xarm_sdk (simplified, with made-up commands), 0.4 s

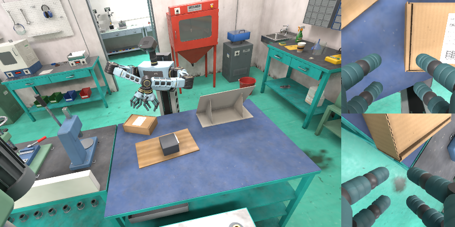R 383 -94 123, 57 -36 -74, 72 -19 66, 18, tips 19 -17 131, 19 17 131, -19 17 131, -19 -17 131. L 492 147 206, 3 0 -100, 2 -100 0, 36, tips 19 27 131, 19 -26 131, -19 -26 131, -19 27 132. Base. Camera 1442 748 936, -73 -35 -58, -34 93 -13
right.set_servo_cartesian([383.5, -94.2, 123.0, 138.0, 8.6, 67.3])
right.set_gripper_position(140)
right.move_thumb(19.0, -17.2, 131.0)
right.move_index(18.6, 17.4, 130.9)
right.move_middle(-18.6, 17.4, 130.5)
right.move_ring(-18.6, -17.0, 130.9)
left.set_servo_cartesian([491.7, 146.9, 205.5, 179.9, -1.6, 1.1])
left.set_gripper_position(275)
left.move_thumb(18.9, 26.6, 131.1)
left.move_index(18.6, -25.8, 130.9)
left.move_middle(-18.6, -26.1, 130.9)
left.move_ring(-18.6, 26.5, 131.6)
base.move(0.0, 0.0, 0.0)

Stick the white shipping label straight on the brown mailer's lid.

finish()
